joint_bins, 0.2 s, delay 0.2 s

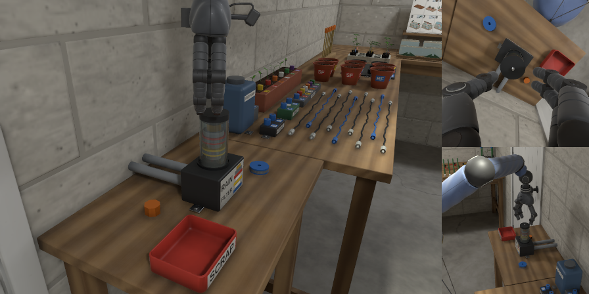R joints 129 13 -112 102 -70 34 43, 701 63 222, 1 1 -100, -70 71 0, 69, tips 0 -46 176, 15 45 178, -15 45 178. Torso joints 515. Camera 272 492 398, 61 -67 -42, -73 -68 2

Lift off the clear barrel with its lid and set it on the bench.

123 129 127 132 132 120 138 116 128 128 128 128 128 128 128 128 128 128
